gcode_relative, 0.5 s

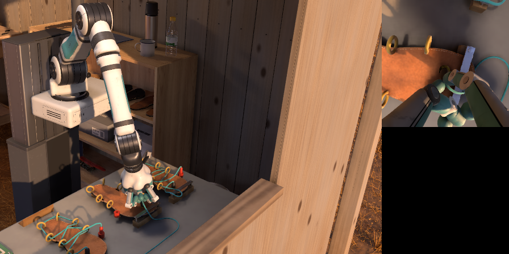R 521 -150 70, 2 27 -96, 71 -68 -18, 37, tips 0 26 109, 8 -3 147, 16 22 108, -16 21 108, -8 -2 147. Base. Camera 1294 -1226 975, -44 79 -43, 86 51 7

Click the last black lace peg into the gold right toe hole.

G91 G1 X-0.2 Y8.9 Z0.8 A-12.9 B1.1 C0.3 S36.9
